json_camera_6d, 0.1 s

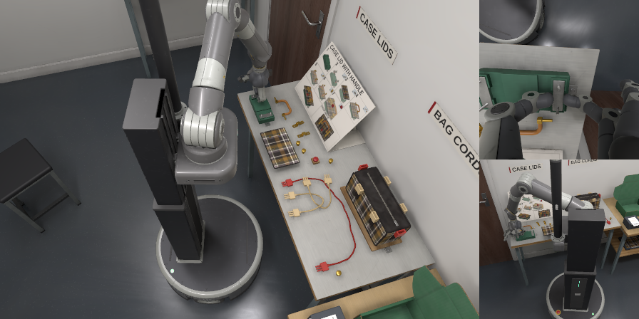R 90 -321 1769, 1 54 84, -28 -81 52, 15, tips 0 -22 158, 30 113 166, 0 17 160, -30 113 166. Base. Camera 2164, -1 -54 -84
{"arm": {"position": [0.090, -0.321, 1.769], "rotation": [-0.960, 0.238, -0.145, -0.278, -0.805, 0.523], "gripper": 0.015, "thumb": [0.000, -0.022, 0.158], "index": [0.030, 0.113, 0.166], "middle": [0.000, 0.017, 0.160], "ring": [-0.030, 0.113, 0.166]}, "base": [0.000, 0.000, 0.000]}

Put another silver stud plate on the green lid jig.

{"arm": {"position": [0.090, -0.321, 1.769], "rotation": [-0.960, 0.238, -0.145, -0.278, -0.805, 0.523], "gripper": 0.022, "thumb": [0.000, -0.024, 0.158], "index": [0.030, 0.119, 0.162], "middle": [0.000, 0.022, 0.160], "ring": [-0.030, 0.119, 0.162]}, "base": [0.000, 0.000, 0.000]}
